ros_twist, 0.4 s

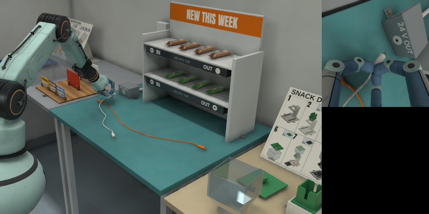R 609 371 36, 64 3 -77, 44 -83 33, 1, tips 0 -10 133, 4 2 130, -8 7 133. Base. Camera -321 -1084 726, 60 69 -41, 75 -66 1

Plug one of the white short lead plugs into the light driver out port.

twist: {linear: {x: 0.043, y: 0.008, z: -0.018}, angular: {x: 0.04, y: -0.16, z: -0.27}}
gripper: {position: 0.000}
thumb: {thumb_x: 0.000, thumb_y: -0.003, thumb_z: 0.002}
index: {index_x: 0.006, index_y: 0.002, index_z: 0.003}
middle: {middle_x: -0.005, middle_y: 0.003, middle_z: 0.005}
cmd_vel: {linear: {x: 0.000, y: 0.000}, angular: {z: 0.000}}
